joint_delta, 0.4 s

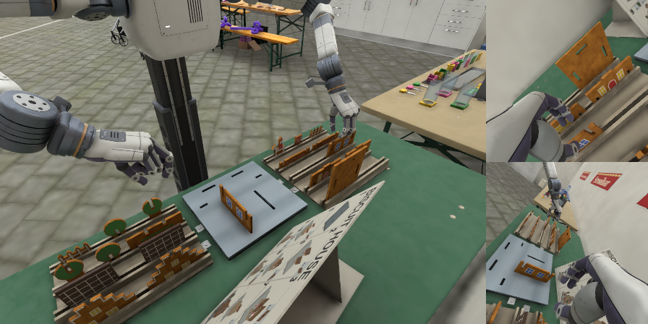R joints -67 111 39 101 155 -39 -90, 478 -284 274, 6 21 -98, 26 94 22, 31, tips 15 24 124, 23 70 126, 6 70 125, -10 40 67, -22 39 60. L joints 42 74 -78 106 32 -32 54, 481 365 122, 0 0 -100, -99 13 0, 31, tips 15 -23 124, 24 -70 125, 6 -70 125, -10 -40 66, -21 -40 59. Torso joints 840. Base. Camera 914 -356 618, -64 44 -63, 59 81 -4

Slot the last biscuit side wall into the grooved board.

R501500500500500500500501t500499500i500500500m500500500r500500500l500500500 L490503481450453524587500t500500500i500500500m500500500r500500500l500500500 B500500500
